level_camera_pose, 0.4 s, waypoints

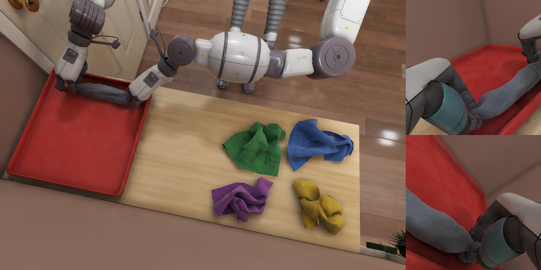R -441 734 403, -40 91 -10, -33 -25 -91, 0, tips 21 48 153, 30 68 155, 6 68 155. L -213 732 354, -41 91 -1, 53 26 81, 0, tips 21 -45 153, 24 -71 155, 8 -54 92. Base. Camera 765, 3 96 29, 100 -3 0
R390683351460591490467475409000t500500500i500500500m500500500 L447683339459591499553526581000t500500500i500500500m500500500 B500500500

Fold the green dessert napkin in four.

R389683351460591492466477409011t501493499i500507499m500507500 L447682338460591501554523581007t500508500i499492500m500500501
